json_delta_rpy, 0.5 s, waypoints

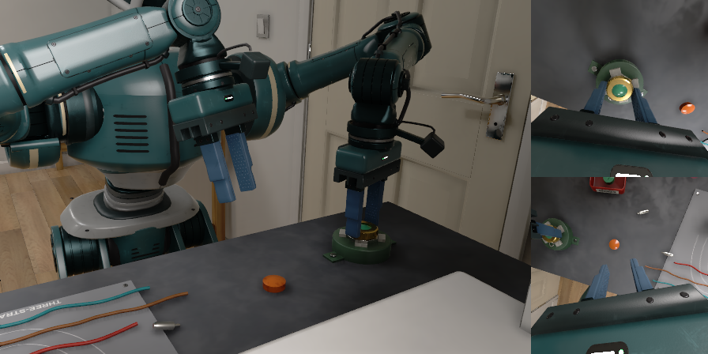R 421 -24 133, 28 15 -95, 48 -88 0, 38. L 436 184 45, 0 0 -100, 29 -96 0, 44. Base. Camera 910 -293 336, -80 51 -32, 53 85 3

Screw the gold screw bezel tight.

{"right": {"position": {"x": 0.4, "y": 0.3, "z": -0.3}}, "left": {"position": {"x": 1.4, "y": 0.2, "z": -1.1}, "rotation": {"roll": 0.4, "pitch": 0.1, "yaw": -52.4}, "grip": 0.54}}
